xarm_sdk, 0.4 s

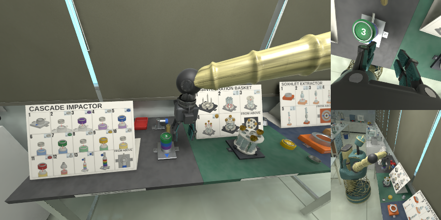R 509 -15 135, 1 1 -100, 23 -97 -1, 58. Base. Camera 140 11 471, 85 12 -51, 14 -99 0
arm.set_servo_cartesian([508.6, -15.0, 135.4, -179.5, -0.5, 13.1])
arm.set_gripper_position(442)
base.move(0.0, 0.0, 0.0)

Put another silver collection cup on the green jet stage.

arm.set_servo_cartesian([485.6, -113.4, 131.1, -179.8, -0.2, 13.1])
